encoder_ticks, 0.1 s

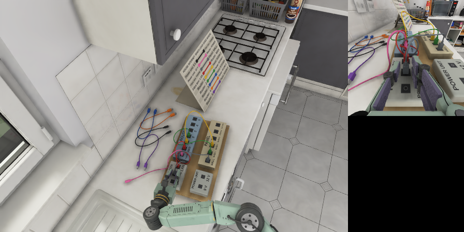R joints 37 110 -117 66 -126 103 110, 862 -327 78, 0 -95 -32, -100 -1 0, 26. Torso joints 610. Base. Camera 626 153 1197, 25 -56 -79, -94 -33 -6
2472,3305,711,2796,617,3217,3302,26,610,0,0,2048

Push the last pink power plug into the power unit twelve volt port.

2452,3317,721,2809,629,3250,3309,26,610,0,0,2048
